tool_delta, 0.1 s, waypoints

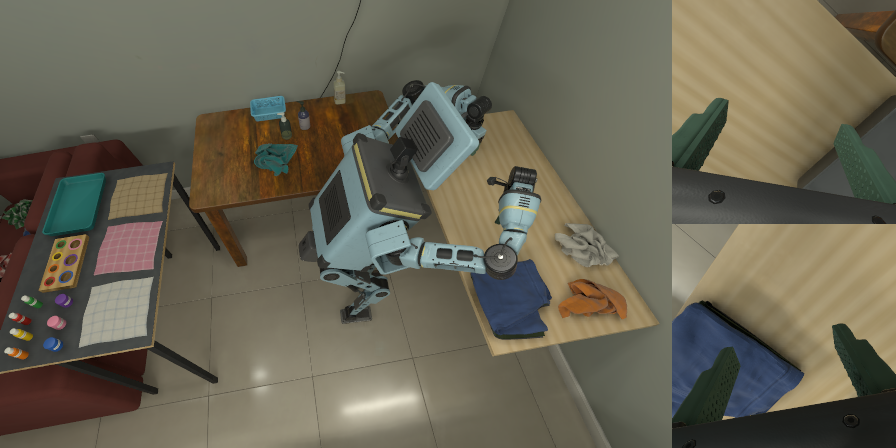R 599 1141 790, 1 100 1, 43 -1 90, 77. L 531 1134 1147, 0 100 0, -57 0 82, 88. Base. Camera 2207, -3 83 55, 100 4 0

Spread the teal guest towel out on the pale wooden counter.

R500500500500499501500 L500500500500500499500 B377519500
